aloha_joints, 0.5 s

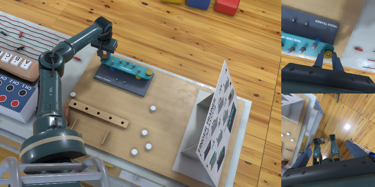R joints 118 37 -88 117 -61 96 -98, 335 -109 328, 0 0 -100, 0 -100 0, 110. L joints 56 84 -68 50 -86 78 17, 328 722 83, 0 1 -100, -79 62 1, 25. Torso joints 355. Base. Camera 150 -115 1217, 21 45 -87, 95 -31 7
[0.985, 1.463, -1.191, 0.877, -1.498, 1.369, 0.302, 0.23, 2.064, 0.651, -1.535, 2.050, -1.064, 1.679, -1.706, 1.00, 0.355, 0.000, 0.000, 0.000]

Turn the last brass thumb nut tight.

[1.045, 1.469, -1.274, 0.889, -1.485, 1.359, -0.807, 0.18, 2.062, 0.653, -1.536, 2.053, -1.067, 1.677, -1.705, 1.00, 0.356, 0.000, 0.000, 0.000]
